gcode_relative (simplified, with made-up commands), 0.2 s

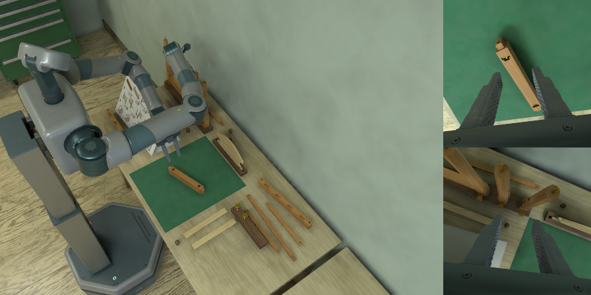R 674 129 1125, 31 3 -95, 22 -97 4, 47. L 448 -64 899, 4 -27 -96, 100 3 4, 48. Base. Camera 5 -1095 2448, 35 49 -80, 83 -56 2

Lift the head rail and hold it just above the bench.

T1 G91 G1 X10.1 Y20.0 Z15.0 A1.0 B-0.7 C-5.4 S47.0
T2 G91 G1 X5.3 Y-36.0 Z-26.1 A-1.0 B1.1 C6.6 S47.9
